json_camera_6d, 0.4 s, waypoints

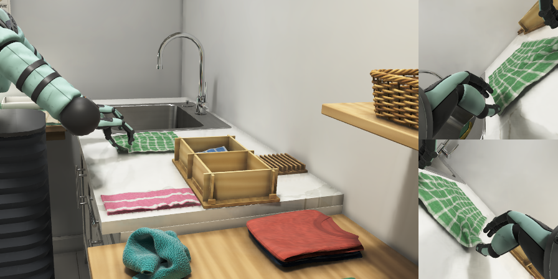R -270 13 1426, 36 85 39, 87 -45 19, 26, tips 13 20 104, 18 59 106, 4 59 105. L -335 -36 1601, 36 85 38, -87 45 -19, 26, tips 12 -20 104, 18 -59 105, 3 -58 105. Base. Camera 443, 3 -96 -27
{"right": {"position": [-0.270, 0.013, 1.426], "rotation": [-0.334, -0.268, 0.904, 0.871, -0.455, 0.187], "gripper": 0.026, "thumb": [0.013, 0.020, 0.104], "index": [0.018, 0.059, 0.106], "middle": [0.004, 0.059, 0.105]}, "left": {"position": [-0.335, -0.036, 1.601], "rotation": [0.335, 0.261, -0.905, -0.872, 0.450, -0.193], "gripper": 0.026, "thumb": [0.012, -0.020, 0.104], "index": [0.018, -0.059, 0.105], "middle": [0.003, -0.058, 0.105]}, "base": [0.000, 0.000, 0.000]}

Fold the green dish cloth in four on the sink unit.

{"right": {"position": [-0.260, -0.009, 1.423], "rotation": [-0.326, -0.270, 0.906, 0.910, -0.349, 0.223], "gripper": 0.026, "thumb": [0.013, 0.020, 0.104], "index": [0.018, 0.059, 0.105], "middle": [0.004, 0.058, 0.105]}, "left": {"position": [-0.325, -0.060, 1.598], "rotation": [0.335, 0.259, -0.906, -0.906, 0.354, -0.234], "gripper": 0.026, "thumb": [0.013, -0.020, 0.104], "index": [0.018, -0.059, 0.106], "middle": [0.003, -0.058, 0.105]}, "base": [0.000, 0.000, 0.000]}
